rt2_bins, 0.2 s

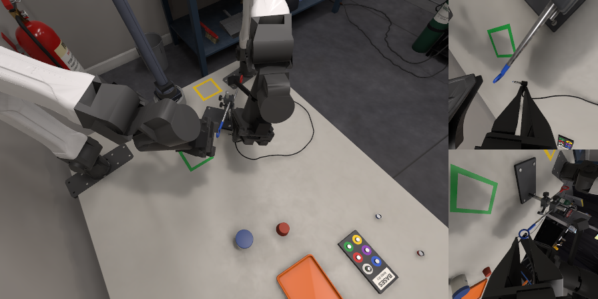R 248 -22 130, 8 72 -69, -48 63 61, 20. L 295 38 97, 7 -47 -88, 47 79 -39, 7. Camera 526 -152 584, -40 26 -88, 63 77 -6

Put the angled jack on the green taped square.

0 128 129 128 128 129 127 186 127 128 128 128 128 129 255
